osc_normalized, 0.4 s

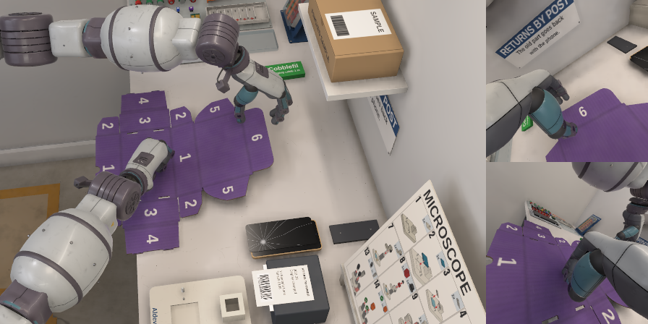R 814 29 19, 18 32 -93, 51 78 36, 0, tips 30 54 100, 26 61 154, 8 55 93. L 1066 90 102, -12 1 -99, -99 0 12, 62, tips 21 -17 153, 30 -99 154, 6 -99 154. Base. Camera 893 -789 1132, 9 59 -81, 99 -15 0

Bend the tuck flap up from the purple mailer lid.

[0.002, -0.001, 0.003, -0.002, -0.001, -0.006, 1.00, 0.000, 0.000, 0.000, 0.003, -0.024, -0.006, 0.000, 0.000, 0.000, -0.107, 0.001, -0.168, 0.001, 0.031, -0.004, -0.04, 0.000, 0.000, 0.000, 0.000, 0.000, 0.000, 0.000, 0.000, 0.000, 0.000, 0.000, 0.000]
